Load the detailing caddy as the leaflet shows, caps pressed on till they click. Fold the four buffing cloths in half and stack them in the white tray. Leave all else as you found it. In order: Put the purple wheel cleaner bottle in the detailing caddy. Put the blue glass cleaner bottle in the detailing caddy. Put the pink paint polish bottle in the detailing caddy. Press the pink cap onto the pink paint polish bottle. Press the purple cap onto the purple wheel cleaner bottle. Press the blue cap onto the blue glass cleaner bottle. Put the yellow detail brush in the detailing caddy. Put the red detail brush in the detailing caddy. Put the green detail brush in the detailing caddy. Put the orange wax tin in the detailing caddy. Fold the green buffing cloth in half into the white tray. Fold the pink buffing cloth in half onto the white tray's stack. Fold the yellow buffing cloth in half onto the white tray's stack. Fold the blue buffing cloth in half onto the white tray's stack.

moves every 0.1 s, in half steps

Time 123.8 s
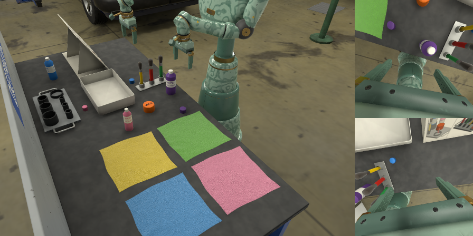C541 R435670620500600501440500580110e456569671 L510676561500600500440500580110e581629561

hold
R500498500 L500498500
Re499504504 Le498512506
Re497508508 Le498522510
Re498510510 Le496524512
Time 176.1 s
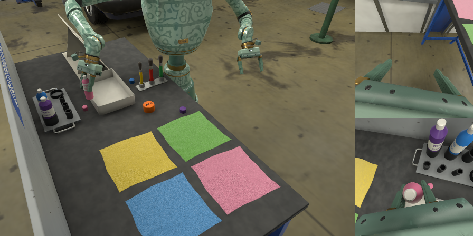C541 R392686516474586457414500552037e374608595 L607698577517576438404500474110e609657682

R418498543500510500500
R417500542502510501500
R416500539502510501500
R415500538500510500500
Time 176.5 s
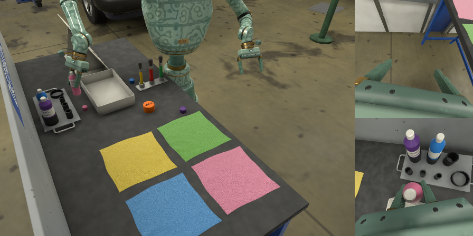C541 R374686525471586459418500558037e372594600 L607698577517576438404500474110e609657682

R413500537500510500500e499462519
R413502534500508500500
R415502531500508500500
R413504527502510501500
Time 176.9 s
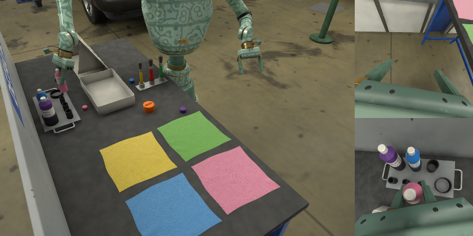C541 R354687532469586461422500563037e372587603 L607698577517576438404500474110e609657682

R411504518502510501500
R411508506500510500500
R414510493500510500500
R427518483
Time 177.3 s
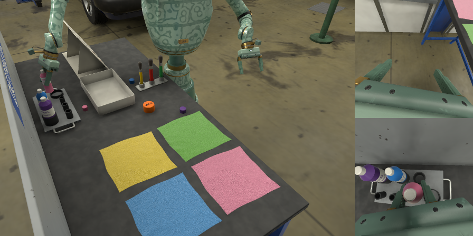C541 R335689532466587464427500568037e372589602 L607698577517576438404500474110e609657682

R443524477
R462522478
R477516484
R489510492
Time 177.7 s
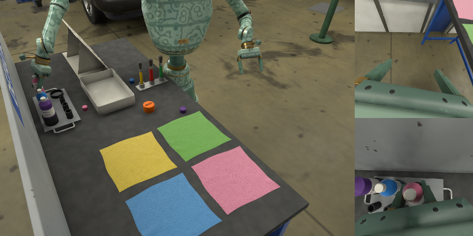C541 R328694528466587464427500568037e372600599 L607698577517576438404500474110e609657682

R498502496
hold
hold
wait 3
R500500500
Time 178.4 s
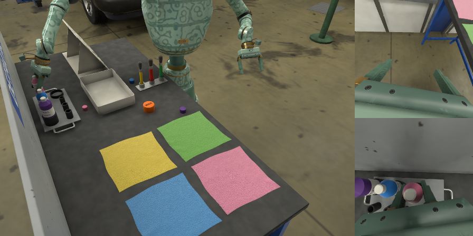C541 R328694528466587464427500568037e372601599 L607698577517576438404500474110e609657682

R499502502
R499502502
R499502502
R500502500
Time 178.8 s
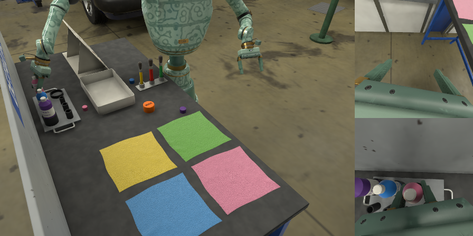C541 R327694528466587464427500568037e372602599 L607698577517576438404500474110e609657682

R500504500
R500506500
R500508500
R500508500
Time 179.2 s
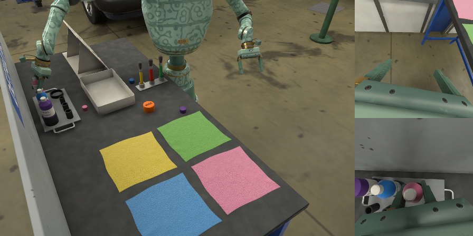C541 R327696528466587464427500568037e372603599 L607698577517576438404500474110e609657682

R502508501
R502508501
R500508500
R500508500
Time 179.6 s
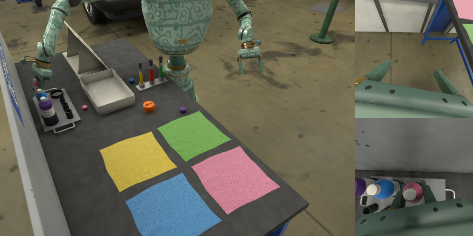C541 R327698528466587464427500568037e372605598 L607698577517576438404500474110e609657682

R500508500
R500508500
R500508500
R499508502
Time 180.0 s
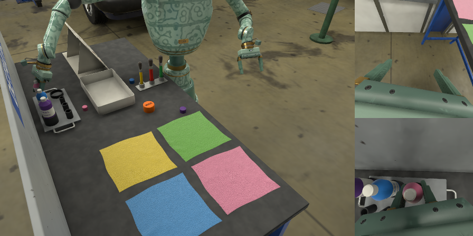C541 R327700528466587464427500568037e373607598 L607698577517576438404500474110e609657682

R500508503500502500500
R502510501
R500510500
R500508500
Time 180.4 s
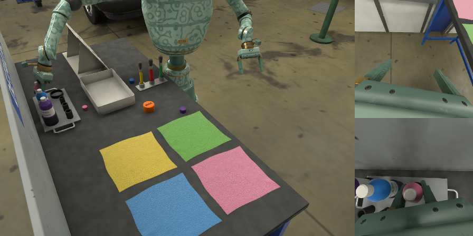C541 R327703528465587464428500569037e373610598 L607698577517576438404500474110e609657682

R500506500
R500508500
R502508501
R502508501
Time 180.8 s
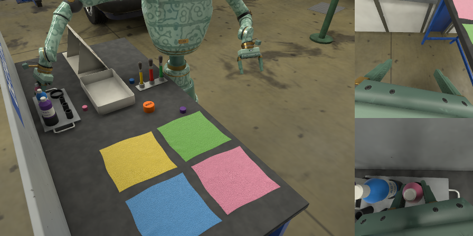C541 R327705528465587464428500569037e373611597 L607698577517576438404500474110e609657682

R500508500
R500508500
R499508502
R499508502
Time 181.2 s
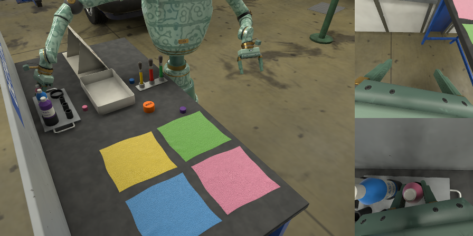C541 R327706528465586464428500569037e374613597 L607698577517576438404500474110e609657682

R502510501
R500500500
hold
hold
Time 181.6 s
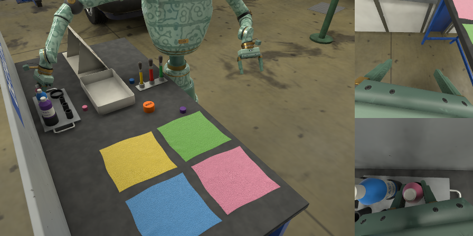C541 R327706528465587464428500569037e374613597 L607698577517576438404500474110e609657682

hold
hold
hold
R502500501500500500513
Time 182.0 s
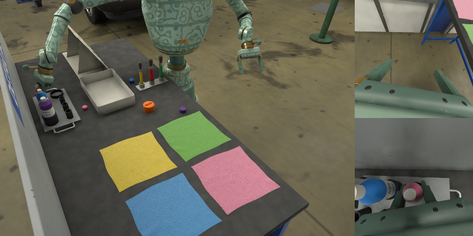C541 R327706528465586464428500569037e374613597 L607698577517576438404500474110e609657682

hold
hold
hold
hold
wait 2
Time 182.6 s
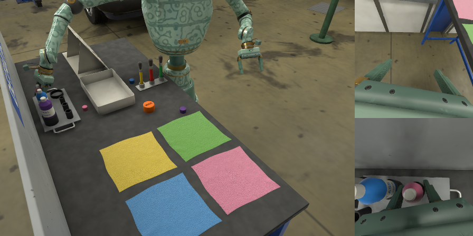C541 R327706528465586464428500569050e374613597 L607698577517576438404500474110e609657682

R506482512
R516464523
R527446534
R541440539
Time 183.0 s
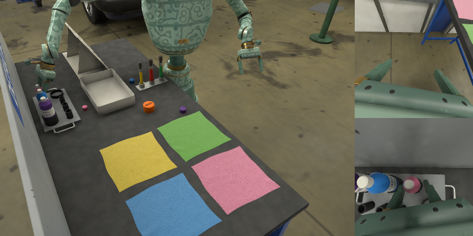C541 R330700532465586464428500569050e372601599 L607698577517576438404500474110e609657682

R558454539503500495500
R574476535506502492500
R584494513509506491500
R588506489510506490500
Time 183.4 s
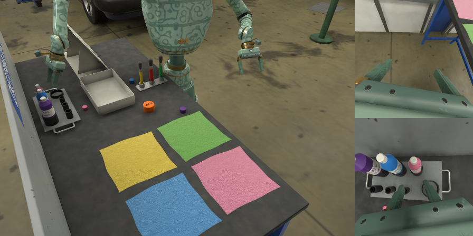C541 R345693538468589467429500571050e372588601 L607698577517576438404500474110e609657682

R590510473511506488500
R586512468510506490500
R585512467510504490500
R585516467508506489500
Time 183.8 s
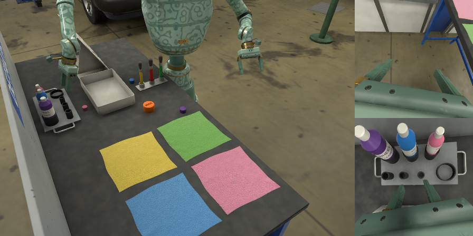C541 R364696532474593476432500573050e372597599 L607698577517576438404500474110e609657682

R579528468507506490500
R572540470506506492500
R560544474505506493500
R545542481503506495500
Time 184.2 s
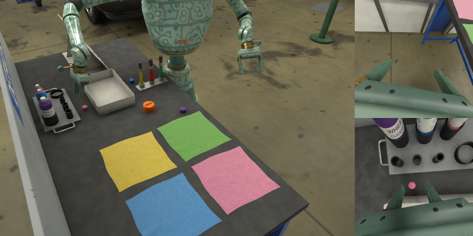C541 R378703526478596481435500576050e374613595 L607698577517576438404500474110e609657682

R534536487502504497500
R521524491501502498500
R511514495
hold
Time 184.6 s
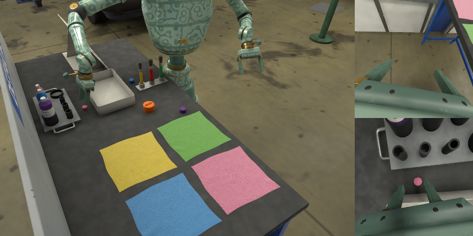C541 R385710523480597484437500578050e377622593 L607698577517576438404500474110e609657682

hold
R500498500
R500500500
R496506502
R493514507
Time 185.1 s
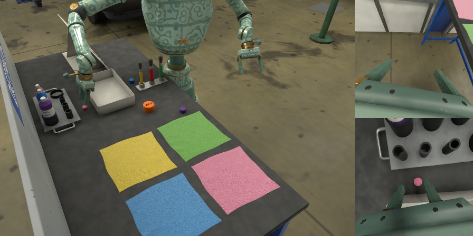C541 R385710523480597483437501578050e378622593 L607698577517576438404500474110e609657682

R491522509
R491528506
R494530505
R496532502
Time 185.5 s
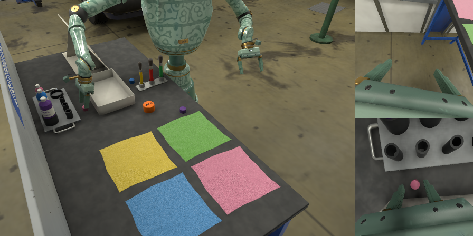C541 R383716525480597483437500578050e378625593 L607698577517576438404500474110e609657682

R500528500
R500524500500500500500
R500518500
R500512500
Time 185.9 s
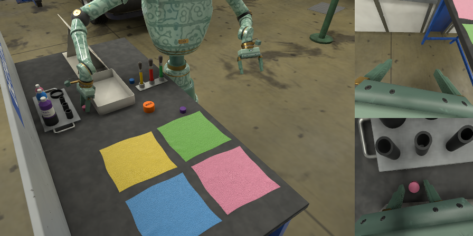C541 R383722525480597484437500578050e380629593 L607698577517576438404500474110e609657682

hold
hold
hold
R500500500500500500460
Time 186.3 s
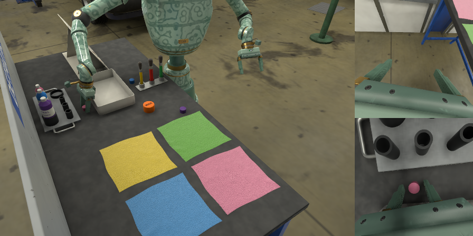C541 R383722525480597484437500578049e381629593 L607698577517576438404500474110e609657682

R500500500500500500460
R502500501500500500465
hold
hold
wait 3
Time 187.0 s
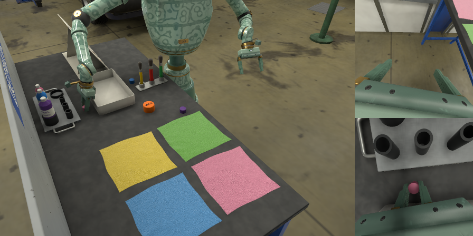C541 R383723525480597484437500578025e381629593 L607698577517576438404500474110e609657682

R499478502
R497456500
R497434500
R494420501
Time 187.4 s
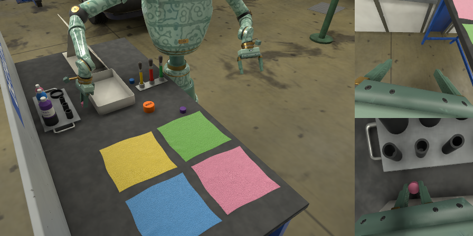C541 R383714525480596483437500578025e378623593 L607698577517576438404500474110e609657682

R483418507
R471422514
R455434522
R440446526
